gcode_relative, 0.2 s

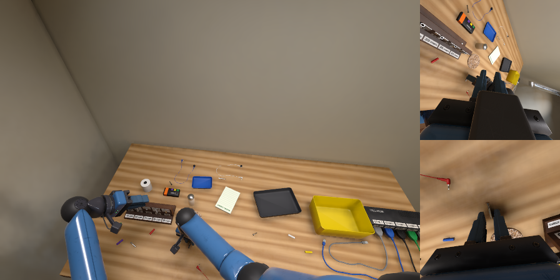R 433 33 29, 0 0 -100, 45 89 0, 20. L 517 192 264, 37 -68 -63, 9 -65 75, 18. Base. Camera 111 -10 973, 70 -9 -71, -13 -99 0

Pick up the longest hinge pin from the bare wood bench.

T1 G91 G1 X-0.2 Y0.3 Z-7.5
